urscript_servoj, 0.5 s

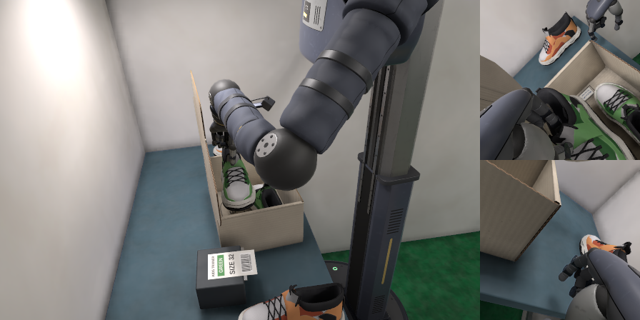R joints -55 29 -27 103 -76 -45 115, 110 -261 53, 13 -5 -99, 93 -34 14, 37, tips 15 11 124, 15 83 125, 6 44 74, -10 40 66, -21 39 59. L joints 46 23 -84 110 50 -64 -14, 332 -40 221, 9 16 -98, 10 98 17, 4, tips 15 -33 124, 16 -59 125, 7 -45 63, -10 -43 56, -22 -42 51. Torso joints 930. Base. Camera 423 772 718, -12 -84 -53, -98 19 -8
servoj([-0.9523, 0.5080, -0.4729, 1.8063, -1.3223, -0.7811, 2.0060]) # right
rq_move(157) # right
set_thumb([0.015, 0.011, 0.124]) # right
set_index([0.015, 0.083, 0.125]) # right
set_middle([0.006, 0.044, 0.074]) # right
set_ring([-0.010, 0.040, 0.066]) # right
set_little([-0.021, 0.039, 0.059]) # right
servoj([0.7967, 0.4088, -1.4717, 1.9269, 0.8729, -1.1191, -0.2377]) # left
rq_move(243) # left
set_thumb([0.015, -0.033, 0.124]) # left
set_index([0.016, -0.059, 0.125]) # left
set_middle([0.007, -0.045, 0.063]) # left
set_ring([-0.010, -0.043, 0.056]) # left
set_little([-0.022, -0.042, 0.051]) # left
set_torso([0.930])
set_base([0.000, 0.000, 0.0000])

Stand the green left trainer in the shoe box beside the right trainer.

rq_move(156) # right
servoj([0.7032, 0.3697, -1.5235, 1.6889, 0.8451, -0.9366, -0.3842]) # left
rq_move(255) # left
set_thumb([0.018, -0.056, 0.115]) # left
set_index([0.021, -0.034, 0.114]) # left
set_ring([-0.010, -0.044, 0.055]) # left
set_little([-0.021, -0.041, 0.051]) # left
set_base([0.000, 0.000, 0.0001])
